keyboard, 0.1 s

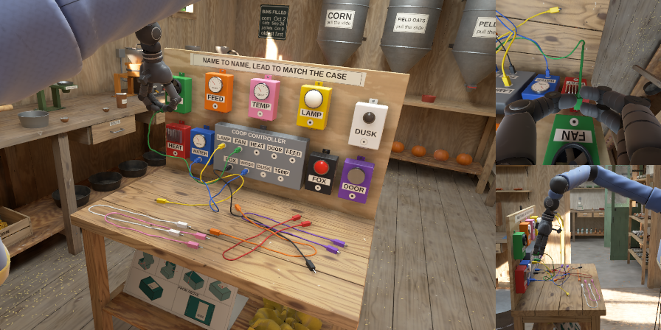R -277 271 1139, 8 96 27, -94 -2 35, 4, tips 0 -14 159, 15 11 160, -15 14 161. Base. Camera 542, 3 37 93, 100 -8 0

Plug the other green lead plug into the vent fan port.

> d2 f1 w4 e1 x4 thumb 0 -1 1
